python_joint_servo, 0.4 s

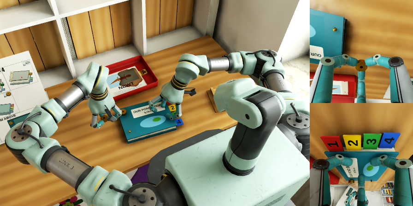R joints 74 35 -81 112 -124 84 88, 461 -45 40, 6 40 -91, -80 56 19, 45, tips 0 -31 133, 27 15 132, -26 15 133. L joints 85 36 -85 102 -131 112 153, 501 172 66, 1 0 -100, -58 81 0, 20, tips 0 18 131, 15 -9 131, -16 -9 130. Torso joints 279. Base. Camera -170 299 977, 56 -28 -78, -45 -89 0
right.servo_j([1.290, 0.611, -1.407, 1.958, -2.167, 1.470, 1.537])
right.gripper.move(0.045)
right.move_thumb(0.000, -0.031, 0.133)
right.move_index(0.027, 0.015, 0.132)
right.move_middle(-0.026, 0.015, 0.133)
left.servo_j([1.476, 0.637, -1.491, 1.773, -2.294, 1.962, 2.679])
left.gripper.move(0.020)
left.move_thumb(0.000, 0.018, 0.131)
left.move_index(0.015, -0.009, 0.131)
left.move_middle(-0.016, -0.009, 0.130)
torso.move(0.279)
base.move(0.000, 0.000, 0.000)

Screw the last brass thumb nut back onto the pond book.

right.servo_j([1.279, 0.612, -1.409, 1.957, -2.171, 1.462, 1.539])
right.gripper.move(0.048)
right.move_thumb(0.000, -0.031, 0.135)
right.move_index(0.031, 0.016, 0.135)
left.servo_j([1.460, 0.554, -1.484, 1.963, -2.315, 1.995, 2.790])
left.gripper.move(0.005)
left.move_thumb(0.000, 0.011, 0.126)
left.move_index(0.005, -0.002, 0.123)
left.move_middle(-0.004, -0.003, 0.123)
